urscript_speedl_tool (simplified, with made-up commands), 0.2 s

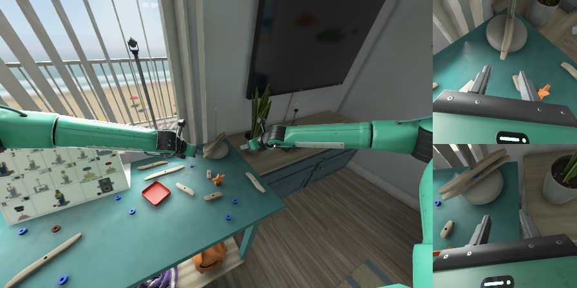R 167 461 600, -38 69 61, 85 0 53, 52. L -99 438 526, 34 70 63, 88 0 -48, 52. Base. Head -7 36. Camera 600, 1 60 80, 100 -1 0

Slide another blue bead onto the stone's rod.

right: speedl(in_tool([0.000, 0.000, 0.000, 0.00, 0.00, 0.00]), a=5)
right: rq_move(132)
left: speedl(in_tool([-0.048, -0.001, -0.019, 0.00, 0.00, 0.00]), a=5)
left: rq_move(135)
set_base([0.000, 0.000, 0.00])
set_head([0.00, 0.00])
